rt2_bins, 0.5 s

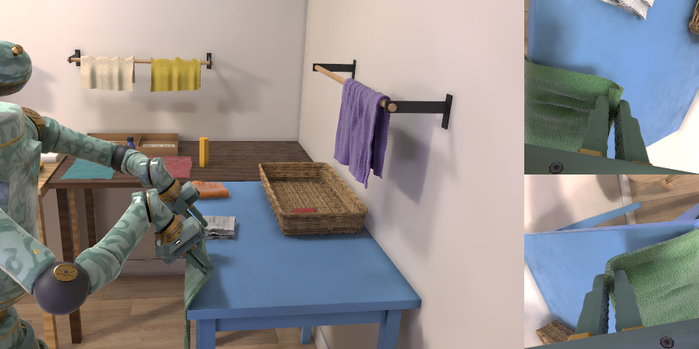R 588 -151 103, 64 1 -77, -77 0 -64, 8. L 585 98 101, 63 -1 -77, 77 0 63, 8. Base. Camera 538 -1221 715, 15 93 -33, 99 -15 4

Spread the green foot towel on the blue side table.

0 128 128 110 128 128 128 241 128 128 110 128 126 128 240 128 128 128
